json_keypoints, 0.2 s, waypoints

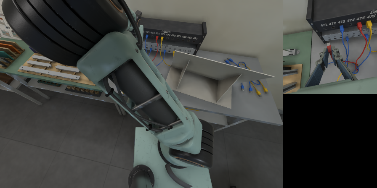R 608 187 946, 63 -2 -77, -4 -100 -1, 13. Base. Camera -15 137 1406, 49 1 -87, 3 -100 0
{"arm": {"points": [531.7, 188.8, 1038.5, 608.5, 203.1, 945.9, 607.2, 170.3, 945.6]}, "base": [0.0, 0.0, 0.000]}

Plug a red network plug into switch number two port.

{"arm": {"points": [557.8, 190.7, 981.8, 636.7, 188.4, 890.9, 633.5, 168.6, 890.8]}}
